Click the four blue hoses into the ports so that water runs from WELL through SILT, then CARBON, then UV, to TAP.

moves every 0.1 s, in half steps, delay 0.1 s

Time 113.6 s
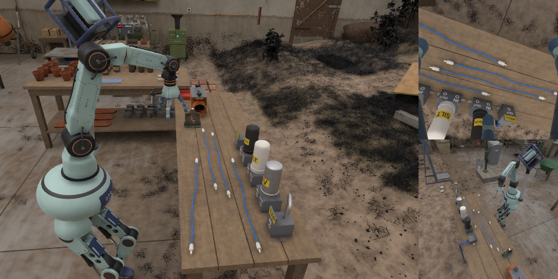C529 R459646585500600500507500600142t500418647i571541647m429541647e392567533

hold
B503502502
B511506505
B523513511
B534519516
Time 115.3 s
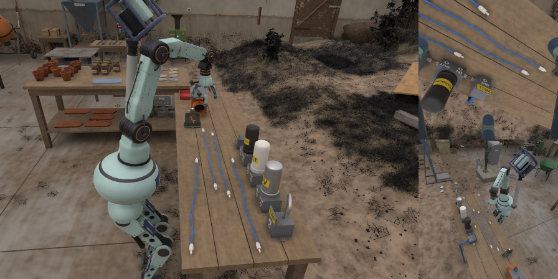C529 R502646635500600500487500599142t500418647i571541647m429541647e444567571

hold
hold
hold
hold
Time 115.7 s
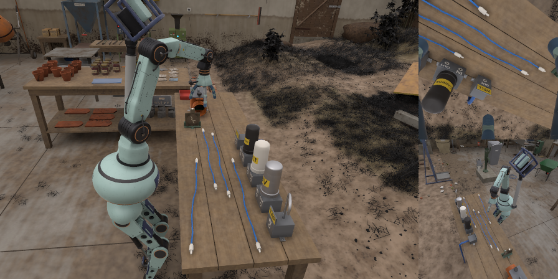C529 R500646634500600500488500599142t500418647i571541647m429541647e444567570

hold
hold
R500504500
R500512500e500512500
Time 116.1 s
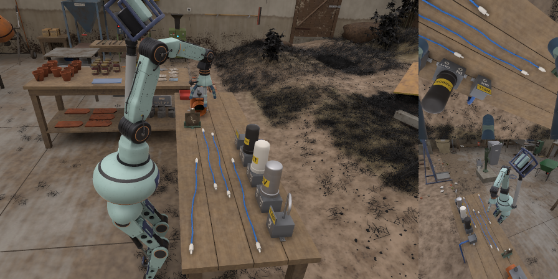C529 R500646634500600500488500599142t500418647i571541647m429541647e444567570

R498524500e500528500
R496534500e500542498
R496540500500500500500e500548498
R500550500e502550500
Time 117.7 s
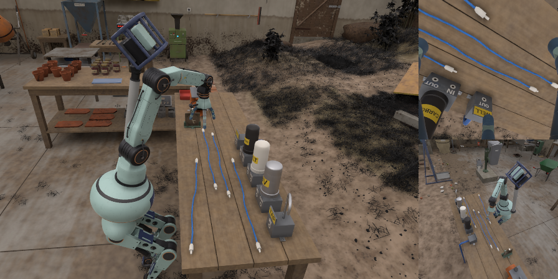C529 R501681634500600500488500599142t500418647i571541647m429541647e445600570

R500540500e504540496
R500538500e504540496
R500538500e504542494
R500534500e504544494
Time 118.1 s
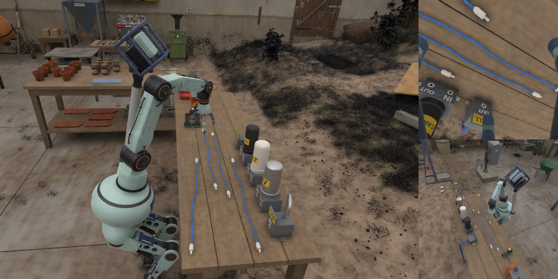C529 R501690634500600500488500599142t500418647i571541647m429541647e446609569

R500524500e504540492
R500512500e502522494
R498502500
hold
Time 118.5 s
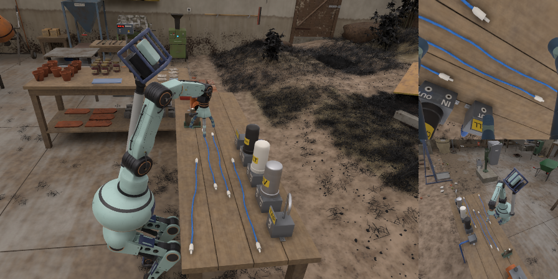C529 R501694634500600500488500599142t500418647i571541647m429541647e447617568

hold
hold
hold
R504508490500510498500t500512500i490494500m510494500
R508512478500520498500
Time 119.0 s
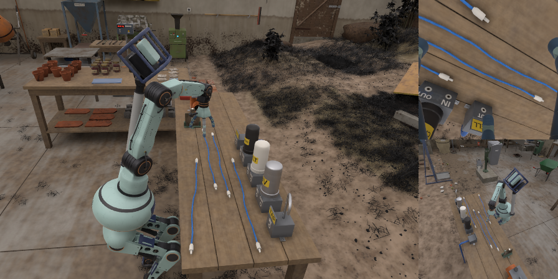C529 R501694634500600500488500599142t500418647i571541647m429541647e447616568

R514516462502524498500t500511499i491495499m509495499
R519518450502524498500t500507499i491495499m509495499
R527520432502524498500t500506500i490495500m510495500
R533520416500524498500t500505500i490494500m510494500
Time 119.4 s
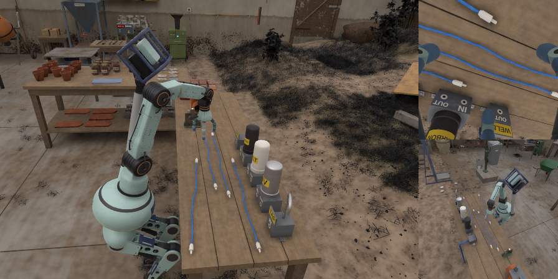C529 R503697627502600501504499600119t500432646i558534647m442534647e445615564

R537520402500524498500t500506500i489494500m511494500
R539522394500524496500t500507500i490494500m510494500
R541522388500524496500t500508500i490494500m510494500
R543522385500524498500t500508500i490494500m510494500
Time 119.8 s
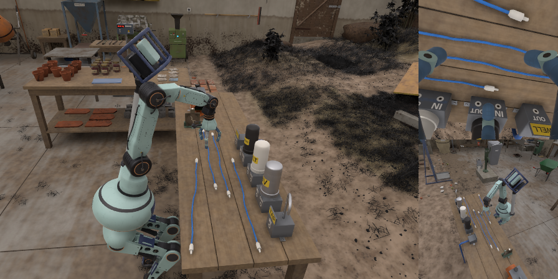C529 R511702606503600502522497598094t500440646i546527647m454527647e441613558

R543522389500524498500t500509500i490494500m510494500
R543522389498524498500t500509500i490494500m510494500
R543522387498524498500t500510500i490494500m510494500
R543524387498524496500t500512500i489494500m511494500
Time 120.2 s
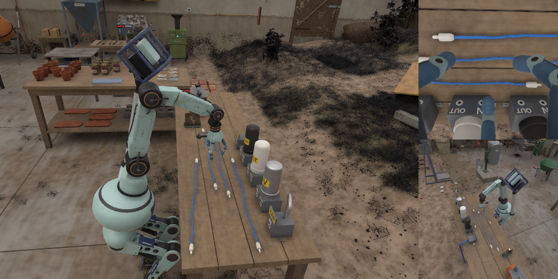C529 R520706582505600502539496592069t500451647i534520647m466520647e440613557

R543524387498526496500t500512500i490494500m510495500
R543522389500526498500t500512500i495497500m505497500
R543522387500524498500t500512500i497498500m503498500
R543524385498524498500t500504499i494496498m506496498
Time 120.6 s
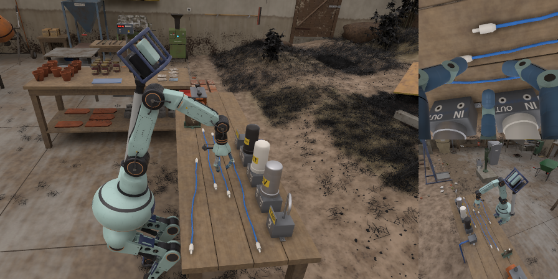C529 R528710561507600501554495584045t500463647i524514647m476514647e445615556

R543522387498524496500t500516493i477487488m523487488
R545522387500524496500t500505499i494497498m506497498
R545524387500524498500t500517494i483490490m517490490
R543524387498524498500t500496504i513507506m487507506
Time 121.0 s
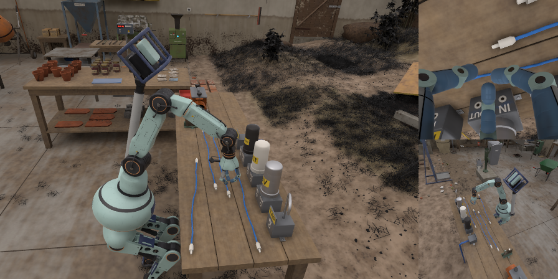C529 R538716533509600501570493572011t500479643i509505641m491505641e456619552

R543524387498524498500
R543524387500526496500
R545524387500526496500
R545524387500524498500
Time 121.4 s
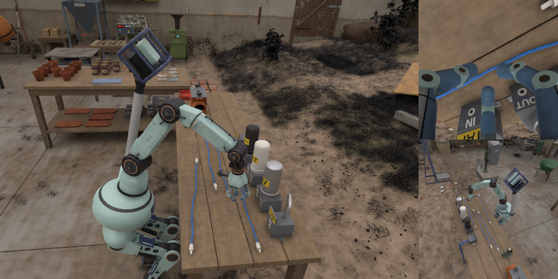C529 R547721508510600500582492557030t500476646i519511646m480511646e468626542

R545526391500524498500
R547530393498524496500
R547530405498524496500
R543530421500524498500
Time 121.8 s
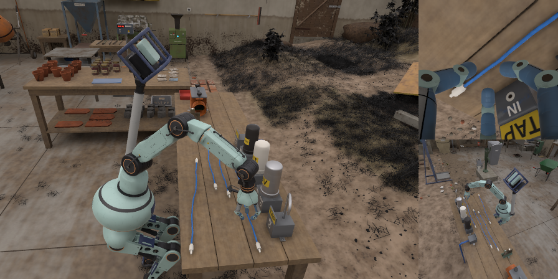C529 R556725487511599499590491543033t500475647i521512646m478512646e480638529

R535526438500524498500
R527520452500526496500
R520514468500526496500
R514510482500522496500
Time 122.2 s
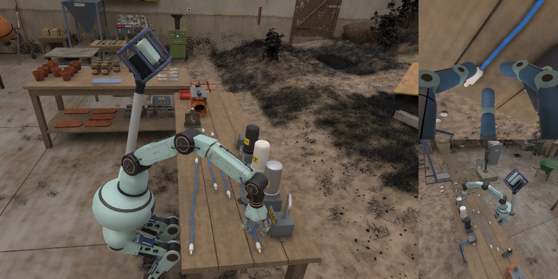C529 R565731470512599497597489524033t500475647i522512646m478512646e487651519

R508504492498512498500
R502500498498504500500
R500500500
hold
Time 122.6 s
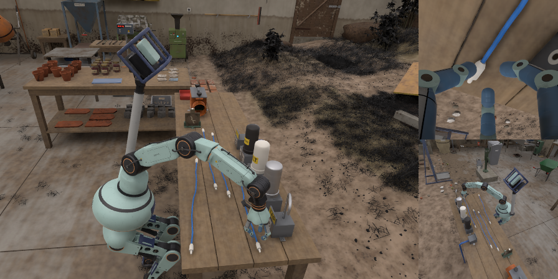C529 R567732467513599495598488513033t500475647i522512646m478512646e488654518

R500502500
R500512502
R502522504
R502528506
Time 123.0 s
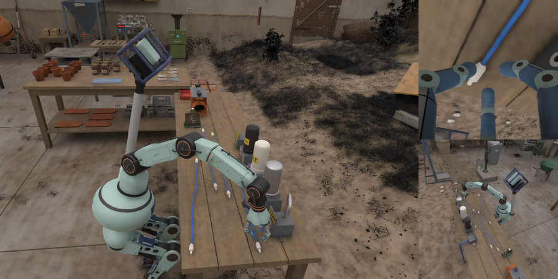C529 R567734467513599495598488513033t500475647i522512646m478512646e488654518

R500528504
R500528504
R500528502t500505500i496498500m504498500
R500526502
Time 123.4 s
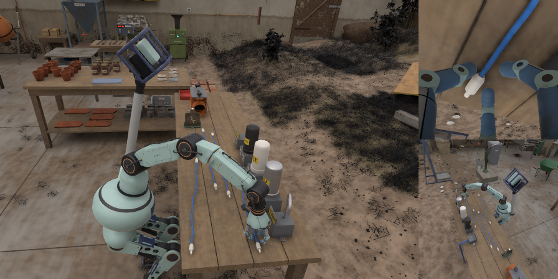C529 R567740468513599495598488513033t500475647i521512647m478512646e489656518

R500520500t500506500i496498500m504498500
Rt500505500i496498500m504498500
R502508500t500505500i496498500m504498500
R502508500t500505500i496498500m504497500
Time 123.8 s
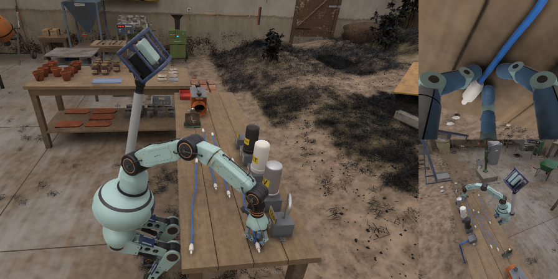C529 R567743468512599495598488513021t500483646i517509647m483510647e490657517

R502508500t500504500i495498500m504497500
Rt500504501i495497500m505497500
R502510500t500504500i495497499m505497499
Rt500505500i494496499m505496499
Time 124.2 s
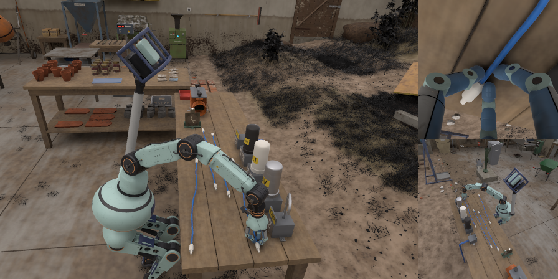C529 R567743468512599495598488514014t500486647i514508648m487508647e490657517

Rt500501499i493496498m505496499
Ri497498498
Rm505495499
R502512500t500501500m505495500
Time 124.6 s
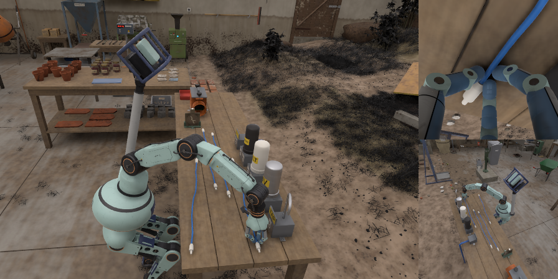C529 R567743468512599495598489514010t500486647i512508648m491507647e490657517

Rt500501500m505495499
Rm506495499
Ri498498499m503496498
Rt500506497i493495496m508493494
